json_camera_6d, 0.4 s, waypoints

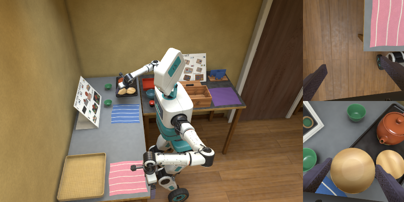R -283 -99 2121, -35 38 86, 77 -41 49, 102. L -11 486 1284, 0 76 65, -25 -63 73, 128. Base. Camera 2227, 0 -76 -65
{"right": {"position": [-0.283, -0.099, 2.121], "rotation": [-0.539, -0.830, 0.147, 0.767, -0.411, 0.492], "gripper": 0.102}, "left": {"position": [-0.011, 0.486, 1.284], "rotation": [-0.967, 0.163, -0.195, -0.254, -0.632, 0.733], "gripper": 0.128}, "base": [0.000, 0.000, 0.000]}

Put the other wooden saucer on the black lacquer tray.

{"right": {"position": [-0.248, -0.194, 2.206], "rotation": [-0.197, -0.941, 0.276, 0.972, -0.151, 0.177], "gripper": 0.090}, "left": {"position": [-0.011, 0.486, 1.284], "rotation": [-0.967, 0.163, -0.195, -0.254, -0.631, 0.733], "gripper": 0.128}, "base": [0.000, 0.000, 0.000]}
